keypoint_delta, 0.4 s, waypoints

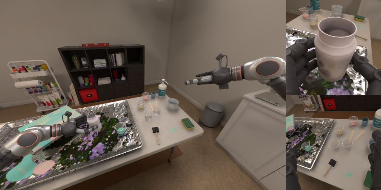R 272 205 467, -64 47 61, 74 16 65, 126, tips 0 -75 145, 23 74 147, 0 74 147, -23 74 147. L -295 442 391, 77 31 55, 58 0 -81, 54, tips 0 37 145, 23 -33 146, 0 -35 146, -23 -34 146. Base. Camera 653, 0 53 85, 100 0 0

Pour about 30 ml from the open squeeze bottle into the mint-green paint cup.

R498499500501501500501501500 L499500500492499511509499488t500477494i500512498m500513498r500513498 B501494499
